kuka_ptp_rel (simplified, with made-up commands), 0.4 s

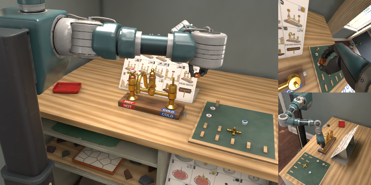R joints 74 85 -80 106 51 -77 80, 487 -482 1066, -2 1 -100, 60 -80 -2, 27, tips 15 25 124, 23 67 125, 7 68 125, -10 43 56, -22 41 51. Torso joints 804. Base. Camera -636 -498 1512, 87 22 -45, 25 -97 2

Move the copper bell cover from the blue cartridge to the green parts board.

PTP_REL {A1 -4.98, A2 -1.86, A3 -1.40, A4 -16.15, A5 1.21, A6 13.89, A7 -7.79}
GRIP(12.7)
